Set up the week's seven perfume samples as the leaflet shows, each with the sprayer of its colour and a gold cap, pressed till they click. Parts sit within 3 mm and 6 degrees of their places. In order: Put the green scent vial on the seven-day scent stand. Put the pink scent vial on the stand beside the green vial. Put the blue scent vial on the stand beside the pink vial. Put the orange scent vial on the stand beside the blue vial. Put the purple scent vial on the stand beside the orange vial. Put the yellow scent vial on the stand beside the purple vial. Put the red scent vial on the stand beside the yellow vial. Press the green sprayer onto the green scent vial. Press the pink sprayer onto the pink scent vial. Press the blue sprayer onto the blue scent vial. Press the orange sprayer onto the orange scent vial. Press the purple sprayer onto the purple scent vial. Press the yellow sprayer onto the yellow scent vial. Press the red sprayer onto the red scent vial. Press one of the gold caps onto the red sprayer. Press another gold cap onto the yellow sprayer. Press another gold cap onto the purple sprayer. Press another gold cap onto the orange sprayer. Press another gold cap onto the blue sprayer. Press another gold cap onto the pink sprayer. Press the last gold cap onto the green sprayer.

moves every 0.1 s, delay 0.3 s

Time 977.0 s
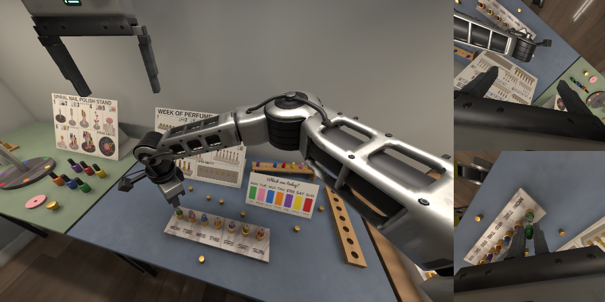C540 R461611318500600500434500575015e530535312 L455525323500600500401500485110e407492274

R500506500
R500502500
hold
hold
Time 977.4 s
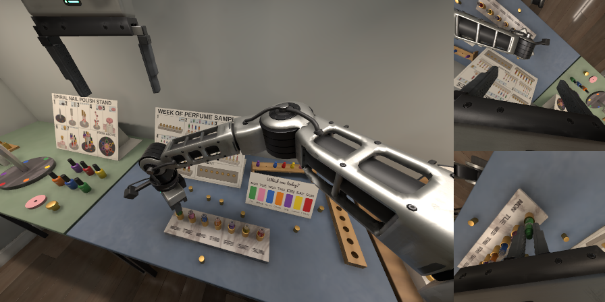C540 R461617318500600500434500575015e529538311 L455525323500600500401500485110e407492274

R500503500
R500506500
R500507500
R500508500
R501509500
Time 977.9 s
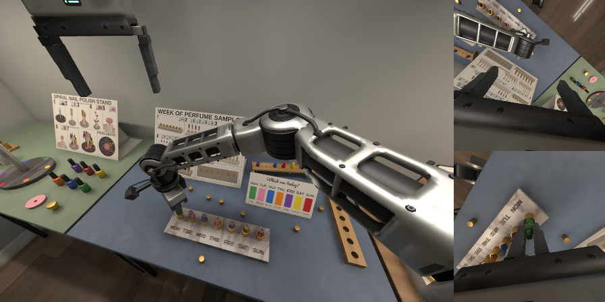C540 R461618318500600500434500575015e529539311 L455525323500600500401500485110e407492274

R501507500
R501500500
R501494500
R500493500
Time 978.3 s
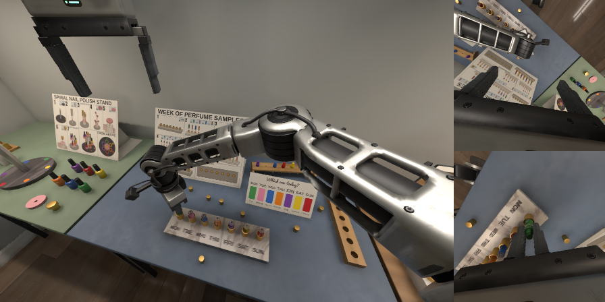C540 R461618318500600500434500575015e529539311 L455525323500600500401500485110e407492274

hold
hold
hold
R500504500
